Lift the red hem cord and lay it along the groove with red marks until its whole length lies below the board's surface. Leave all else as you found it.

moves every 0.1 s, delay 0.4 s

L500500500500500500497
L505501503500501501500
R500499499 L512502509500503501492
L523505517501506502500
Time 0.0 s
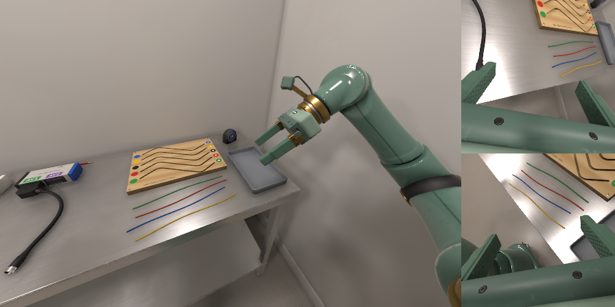C534 R517553330426567492507520598110e606562306 L398563279529561574592462494110e377579186

L534508526501508504492e493497526
L540510531502510505500e495499537
R501500500 L543510534502511505492e498503545
L544510534502511505500e503507549
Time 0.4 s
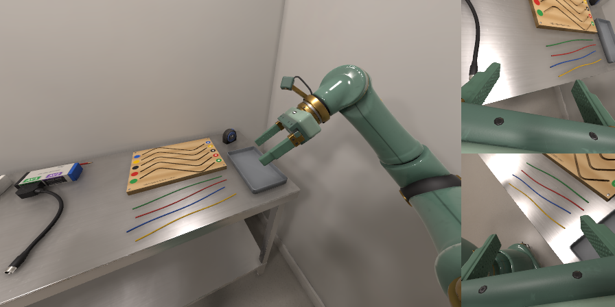C534 R517553330426567492507520598110e606562306 L401564281530561573593463492099e376578187

L544510533502511505492e508509551
L544510533502511505500
L545510534503511504492
R500499500 L545510534503511504500
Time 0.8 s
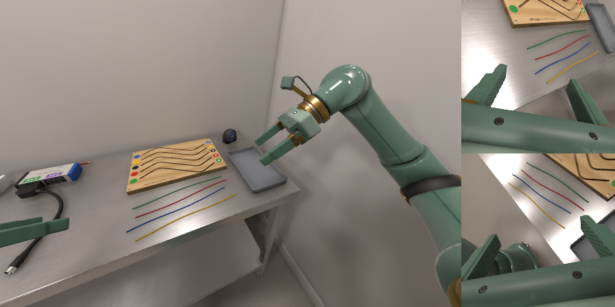C534 R517553330426567492507519598110e606562306 L419569295537562569593471476083e374578202

L545510534503511505492
L545510534503511505500
L544510533503511504492
L544510533503511504500e531503538
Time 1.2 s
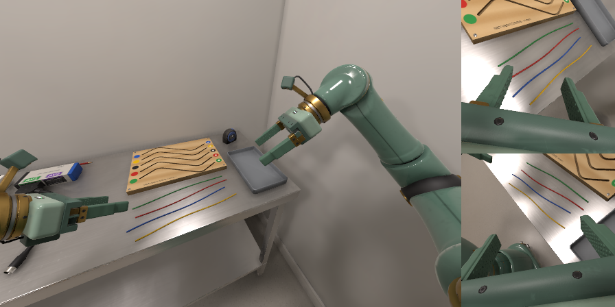C534 R517553330426567492507520598110e606562306 L439573309544563564589478460067e379581224

L544511533503511504492
L545511533504511504500
L544510533504511504492
L543509533504511504500
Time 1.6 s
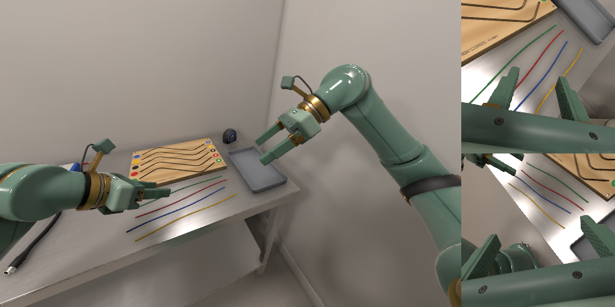C534 R517553330426567492507520598110e606562306 L457578324549564559583486445051e389581243

L543510532504511504497
L537508527503509503500
L526505519502506502500
L514503510502503501500
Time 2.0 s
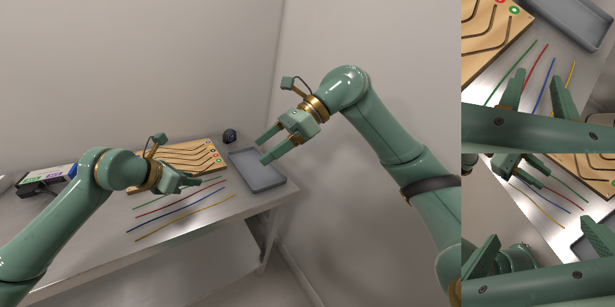C534 R517553331426567492507520598110e606562306 L474582337554565553574493433035e403581258

hold
L501499500
hold
hold
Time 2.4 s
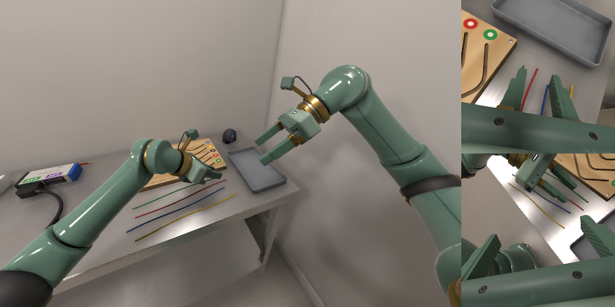C534 R517553331426567492507520598110e606562306 L490586349558566548564499423032e417577268

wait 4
L502504501500501500495
L505510504500501500485
L508517507e513509501
L510521508500501500497
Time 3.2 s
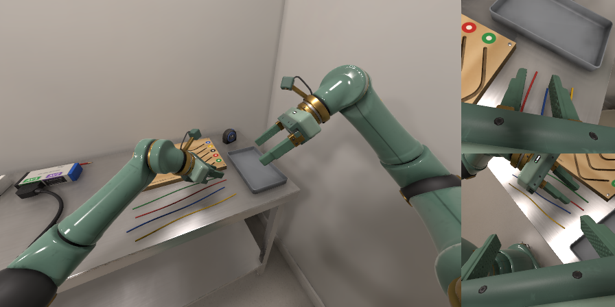C534 R517553331426567492507520598110e606562306 L491586349558566548564500423032e418577268

L509521507
L505517504
L503512502
L502507501
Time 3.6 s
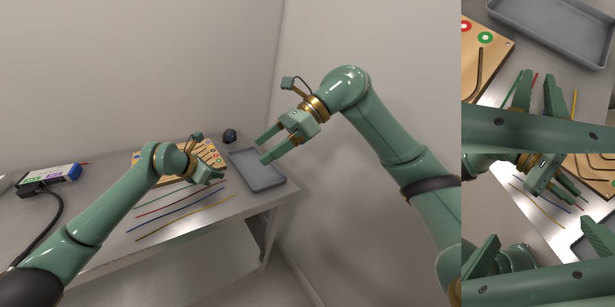C534 R517553331426567492507520598110e606562306 L493590351559566548563500422017e421578268

L501503500
hold
hold
L500502500
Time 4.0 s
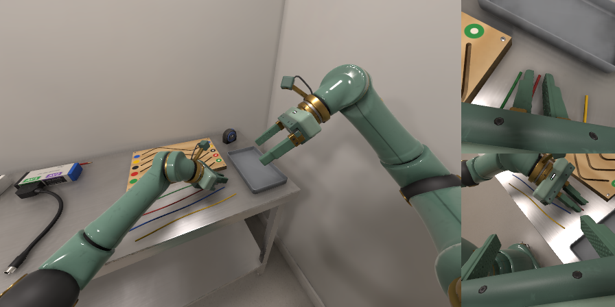C534 R517553330426567492507520598110e606562306 L496598353559566547562500422014e425581268

L501501500499500500497
L501500500499500500496
hold
L501500500500500500497
hold
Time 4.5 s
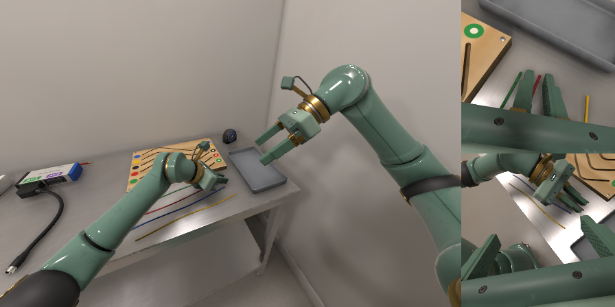C534 R517553331426567492507520598110e606562306 L496598353559565548562500422014e425581268

L501500500500500500497
hold
hold
L500500499
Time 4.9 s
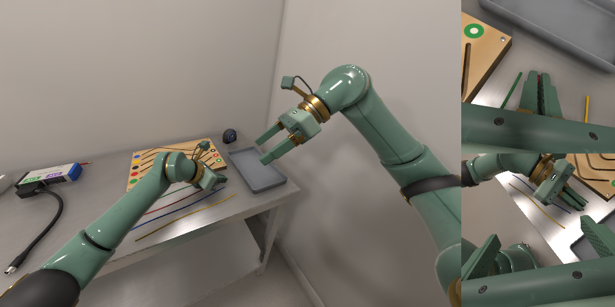C534 R517553330426567492507520598110e606562306 L496598353559566547563500422004e425581268

hold
L500500499500500500508
hold
L500500500500500500508
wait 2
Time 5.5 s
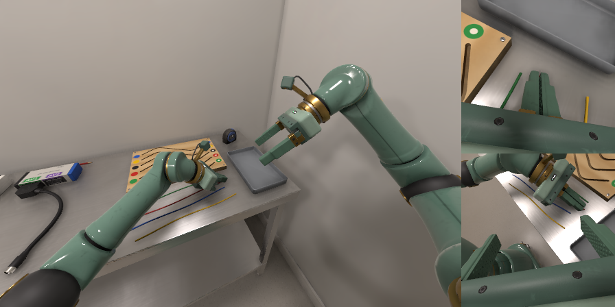C534 R517553330426566492507520598110e606562306 L496598353559565547563500422001e425581268

L498488499
L496475497502500499500
L491463494504500496500
L486458491505500493500
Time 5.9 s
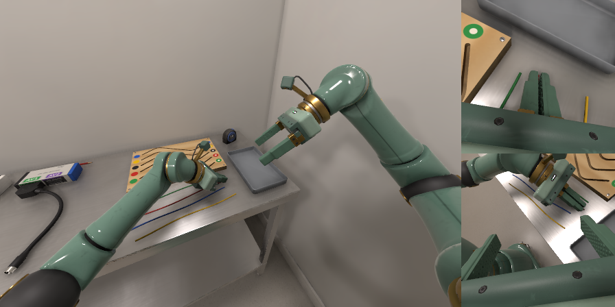C534 R517553330426567492507520598110e606562306 L496598353559565547563500422003e425581268

L480453488506500492500e479500491
L477452485507501491500
L474450483507501491500
L471450481506500492500
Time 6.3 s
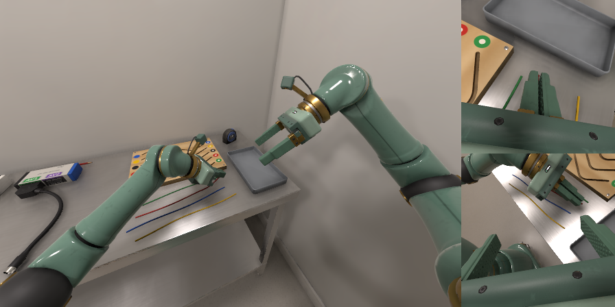C534 R517553330426566492507520598110e606562306 L494589352560563549563501422003e422579268

L468451479504500495500
L466452478502501497500
L466452478e476479493
L468454479501500500500e479478494
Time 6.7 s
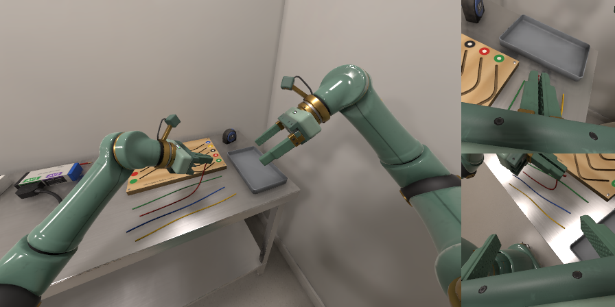C534 R517553330426566492507520598110e606562306 L484568346568550555563500422003e412578264

L471457481500498500500
L475462483500498500500
L476471484500497500500
L476480484500496500500
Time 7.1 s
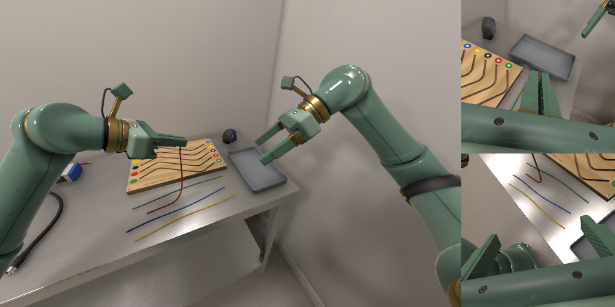C534 R517553330426566492507520598110e606562306 L471551338570544556563500422003e400572260

L477485486500495500500
L481488488500494500500
L484489490500493500500
L487490492500492500500
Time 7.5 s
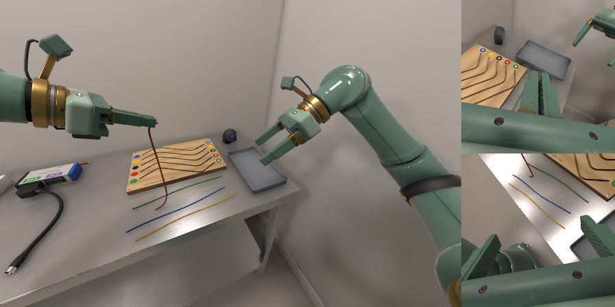C534 R517553331426566492507520598110e606562306 L458533330568544559566500425003e392562258

L489492493500492500500
L490494493500492500500
L491494496500492500500
L492492499500492500500e499495500
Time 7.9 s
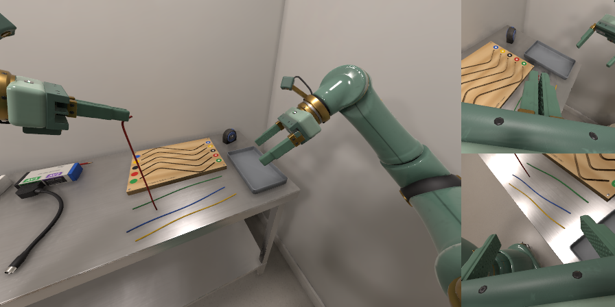C534 R517553331426566492507520598110e606562306 L449527325562544565572500431003e387559253

L492490505500492500500
L491490511500492500500
L489491516500491500500
L486493521500491500500
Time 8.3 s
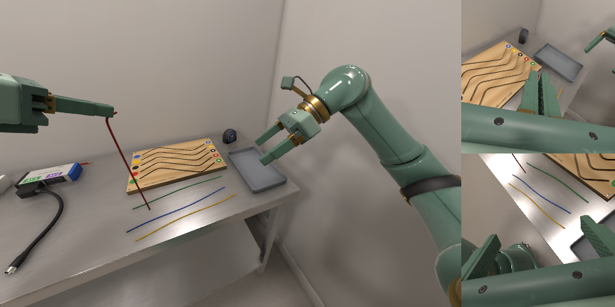C534 R517553331426566492507520598110e606562306 L444525323554544572580500440003e384557250

L483496526500491500500
L482498531500492500500
L479499536501492500500
L477500539501492501500
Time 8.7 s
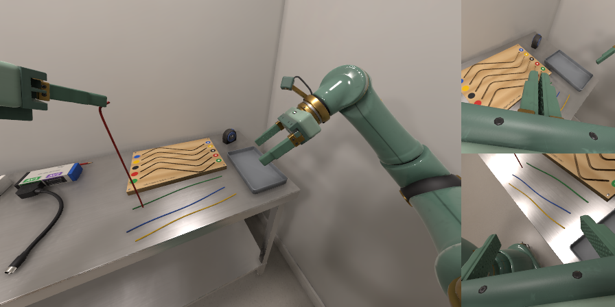C534 R517553331426567492507520598110e606562306 L441521326546544577586500449003e384553252

L477500538500493500500
L479501534500494500500e513495514
L482501530501495500500
L485502526501495500500
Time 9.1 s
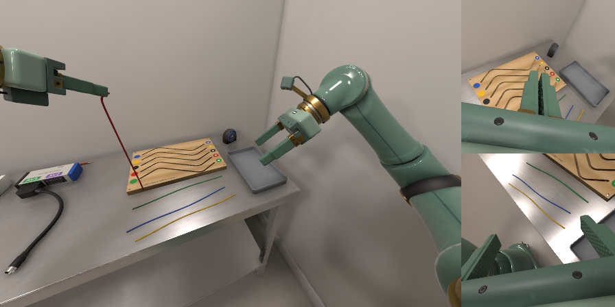C534 R517553331426567492507520598110e606562306 L432520341535544583592500462003e387550255

L488501521
L491501515501498500500
L494501510
L496501506
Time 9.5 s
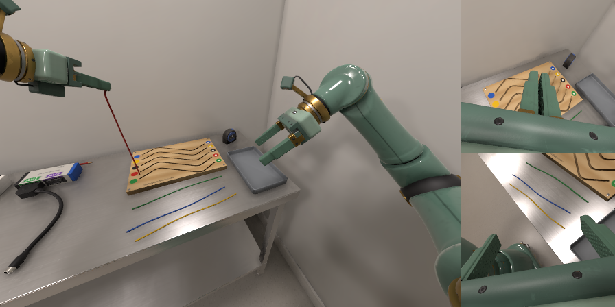C534 R517553330426567492507520598110e606562306 L423520356527544585595500470003e392547260

L498499503
hold
hold
hold
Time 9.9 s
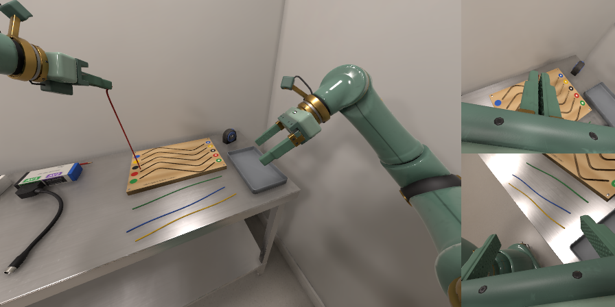C534 R517553330426567492507519598110e606562306 L419521363524544586596500473003e395545263

L500500499
hold
hold
hold
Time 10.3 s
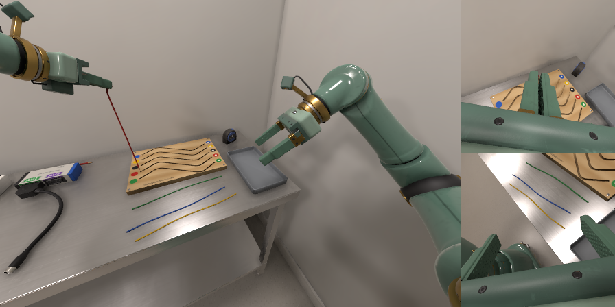C534 R517553330426567492507520598110e606562306 L419521365524544587596500473003e395545264

hold
hold
L500500500
L499501500
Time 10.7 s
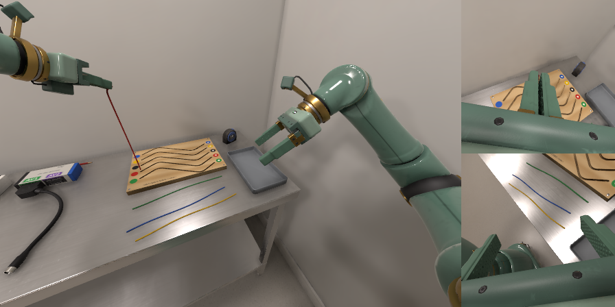C534 R517553330426567492507520598110e606562306 L419521365524544587596500473003e395545263

L499501500
L499501500
L499501500
L499501500
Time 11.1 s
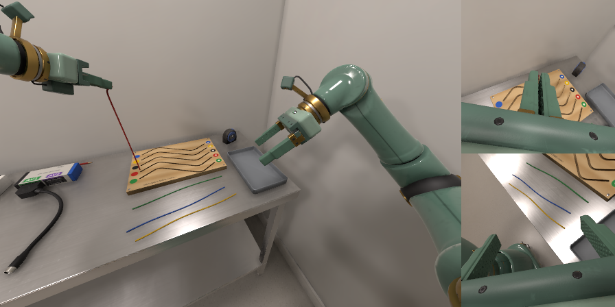C534 R517553330426567492507520598110e606562306 L419521365524544587596500473003e395545264

L499501501
L499501501
L500501500
hold
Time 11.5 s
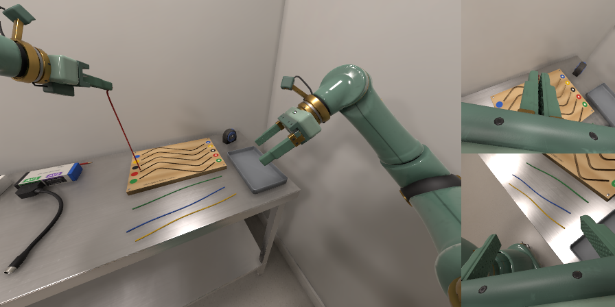C534 R517553330426567492507520598110e606562306 L418522365524544587596500473003e395545263

hold
hold
hold
hold
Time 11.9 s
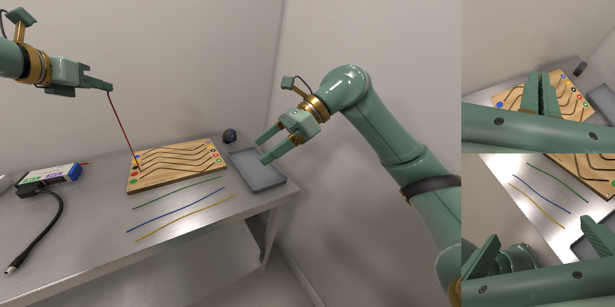C534 R517553330426567492507520598110e606562306 L418523366524544587596500473003e396546264

hold
hold
hold
hold
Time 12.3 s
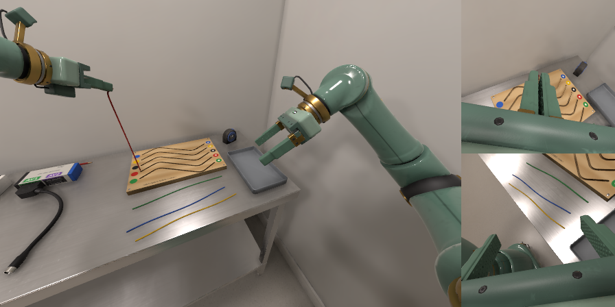C534 R517553330426567492507520598110e606562306 L418523366524544587596500473003e396546264

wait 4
L501500499
hold
L501501499
L501501499
L502501499
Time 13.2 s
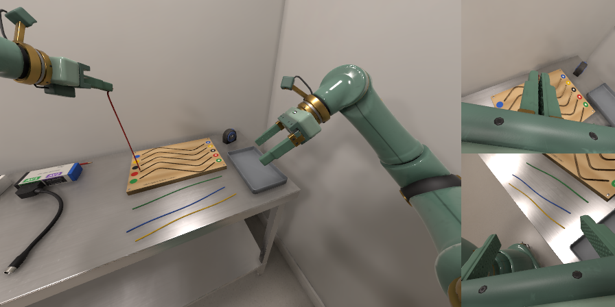C534 R517553330426567492507520598110e606562306 L418522366524544587596500473003e396546264

hold
L502501499
L501501499
L501501499
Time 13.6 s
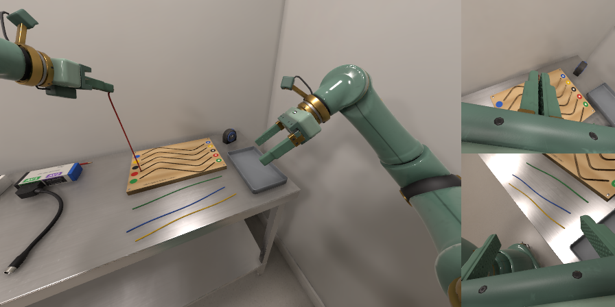C534 R517553330426567492507520598110e606562306 L418523366524544587596500473003e395546263

hold
L500500499
hold
hold
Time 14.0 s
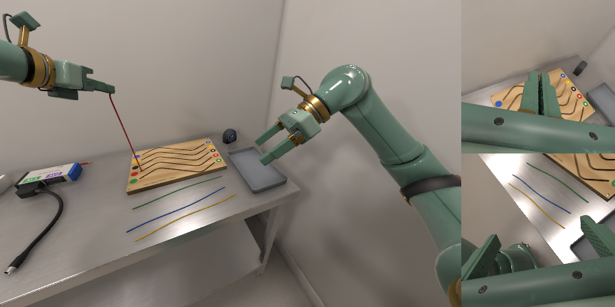C534 R517553330426567492507520598110e606562306 L419524366524544587596500473003e395547263

hold
hold
hold
L501501500
L502502502
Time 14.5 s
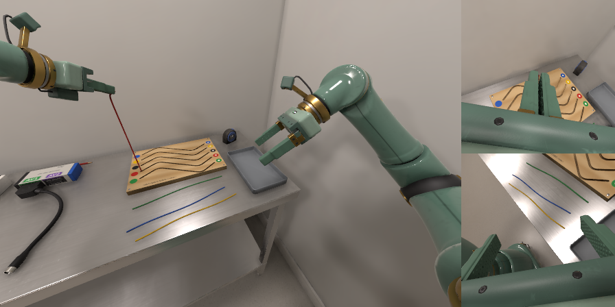C534 R517553330426567492507520598110e606562306 L419524366524544587596500473003e395547263

L504502505
L506501507
L506500508
L506500508
L506501507
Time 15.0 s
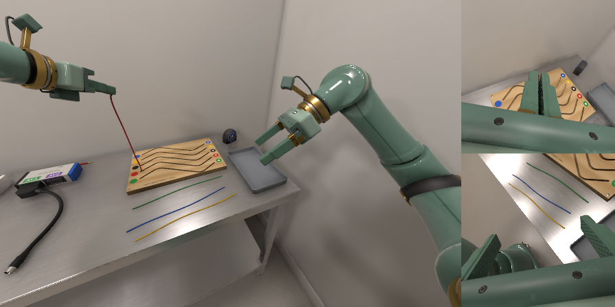C534 R517553330426567492507520598110e606562306 L419525366524544587596500473003e396548264

L506502507
L505504506500499500500
L504506505
L504508505
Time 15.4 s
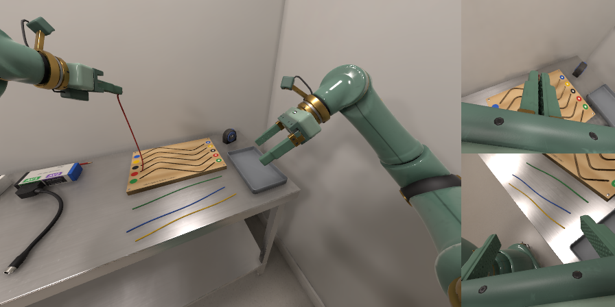C534 R517553330426567492507520598110e606562306 L422525370525544587596500473003e399547266

L504509505
L506511507
L508513509
L510515511500501500500
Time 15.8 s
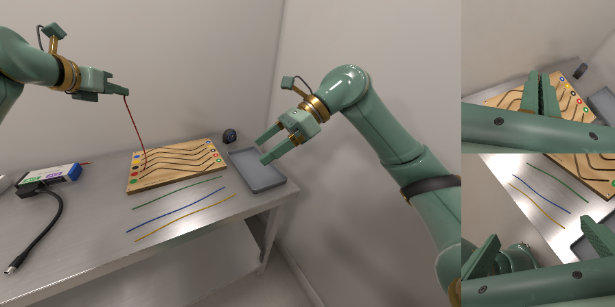C534 R517553330426567492507520598110e606562306 L424527372524544587596500474003e401547267

L513517511500502500500
L516518508500503500500
L519517504500504500500
L520517498500504500500
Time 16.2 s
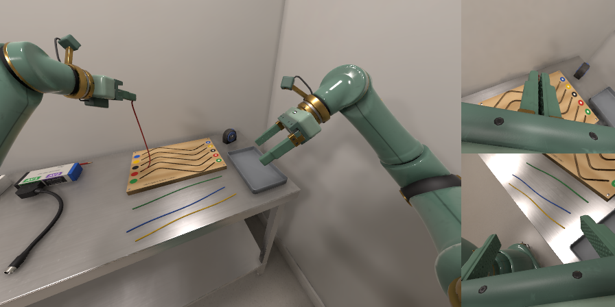C534 R517553330426567492507520598110e606562306 L426532376524544587596500474003e403549269

L520516493501504501500e502518498
L519517492500505500500e503519498
L519517493500505500500
L520518495500505500500
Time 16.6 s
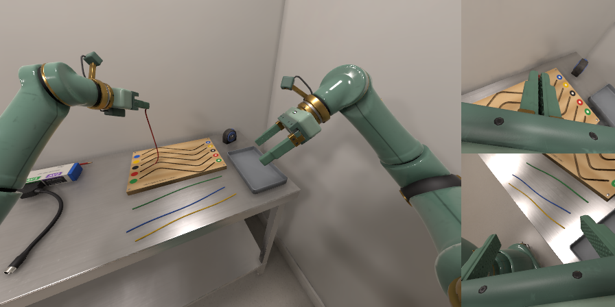C534 R517553330426567492507520598110e606562306 L433540380528544585595500469003e407553271

L520517495500505500500
L520518495500505500500
L520519495500504500500
L519519496500504500500
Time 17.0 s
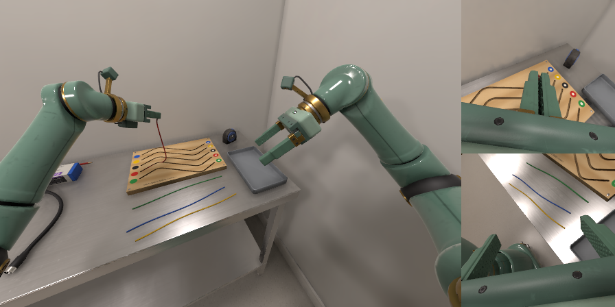C534 R517553330426567492507520598110e606562306 L442548377533544584593500463003e408560270

L519518496500505500500
L520518496500505500500
L520518496500505500500
L520518496500504500500
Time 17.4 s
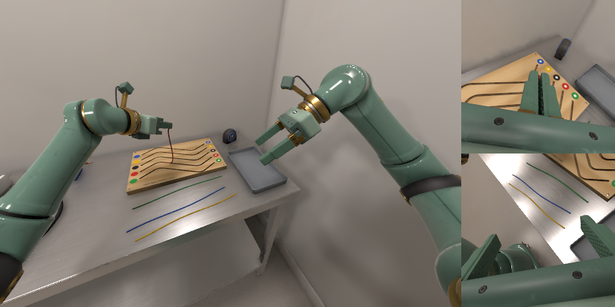C534 R517553330426567492507520598110e606562306 L450556375539544581590500457003e410566269

L519518496500504500500
L519518495500505500500
L519517495500504500500
L518515495500504500500
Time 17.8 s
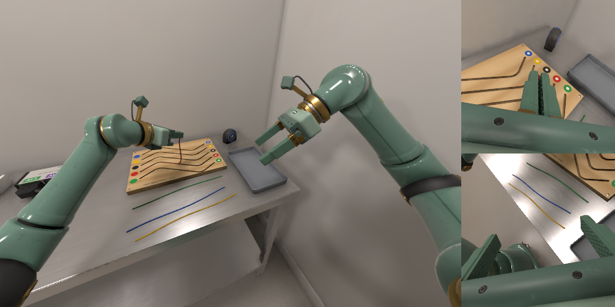C534 R517553330426567492507520598110e606562306 L459564373544544578587500450003e413572268

L514512496500503500500
L508507497
hold
hold
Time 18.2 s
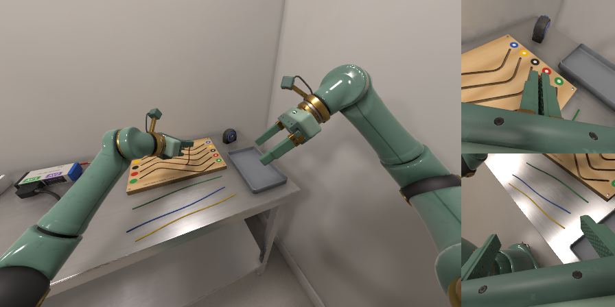C534 R517553330426567492507520598110e606562306 L467572372549544575584500445003e416576268

hold
L502502500
L505506499500501500500
L510511499
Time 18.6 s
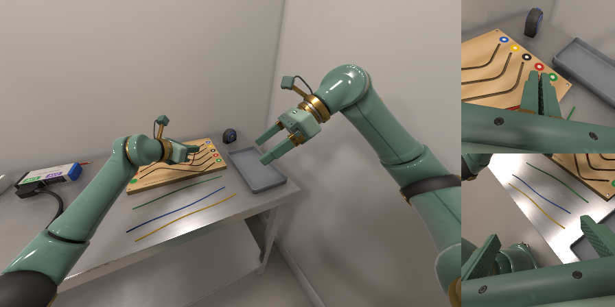C534 R517553330426567492507520598110e606562306 L471576370551544574582500443003e418578267

L513513500499500501500
L514515504498500501500
L513515507498500501500
L510514510498500502500
L506512511498500502500
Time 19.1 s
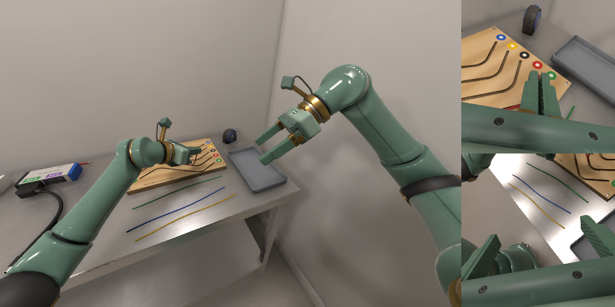C534 R517553330426567492507520598110e606562306 L473578370552544573581500442003e419580267

L502511511498500501500
L500510511498500501500
L499510509497500502500
L499510507497499503500
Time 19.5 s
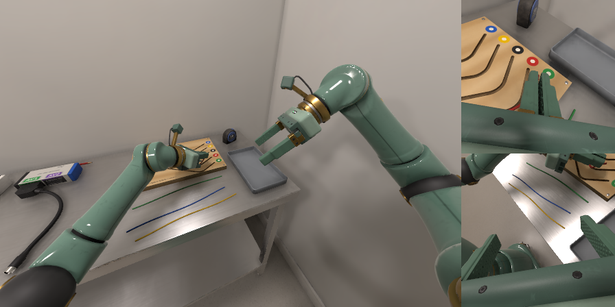C534 R517553330426567492507520598110e606562306 L478584373551547572581500442003e424579269

L500508505498499502500
L501505504498500502500
L501503504
L502502503
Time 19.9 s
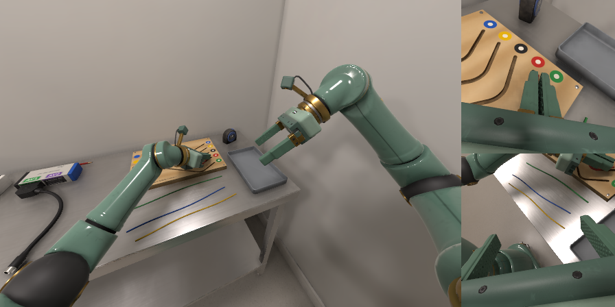C534 R517553330426567492507520598110e606562306 L479590378550551570581500442003e429576272

hold
L501501501
hold
hold
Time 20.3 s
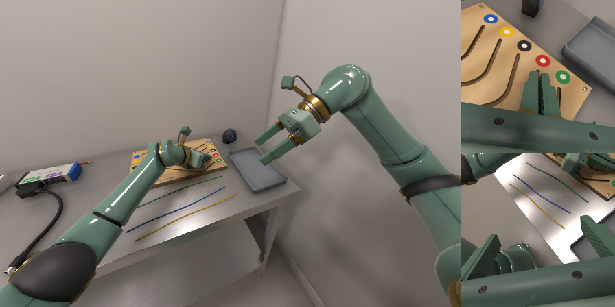C534 R517553330426567492507520598110e606562306 L479593381549554568581500442003e432573274

hold
L501501500500500500511
hold
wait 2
L500498499499500500504
